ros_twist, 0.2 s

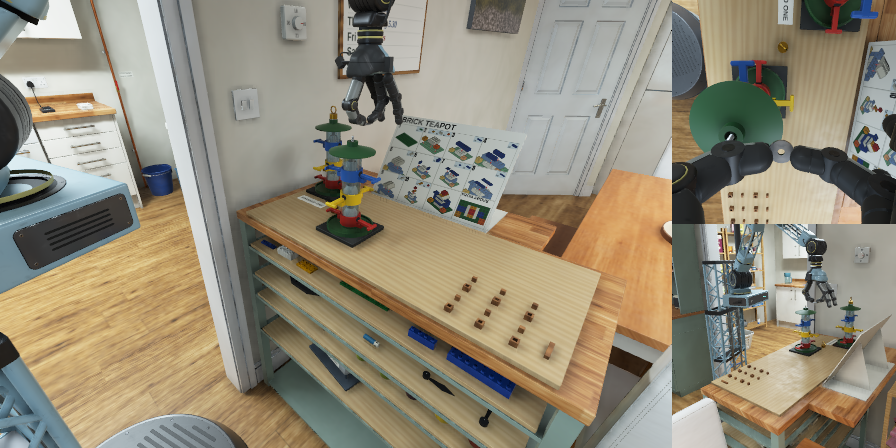R 697 -309 306, 1 -1 -100, 95 -31 1, 14, tips 0 -22 158, 30 100 173, 0 16 160, -30 100 173. Camera -103 -609 471, 79 38 -48, 44 -90 1

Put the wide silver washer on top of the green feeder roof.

twist: {linear: {x: -0.161, y: 0.043, z: 0.050}, angular: {x: 0.02, y: 0.01, z: 0.89}}
gripper: {position: 0.000}
thumb: {thumb_x: 0.000, thumb_y: 0.000, thumb_z: 0.000}
index: {index_x: 0.000, index_y: 0.000, index_z: 0.000}
middle: {middle_x: 0.000, middle_y: 0.000, middle_z: 0.000}
ring: {ring_x: 0.000, ring_y: 0.000, ring_z: 0.000}
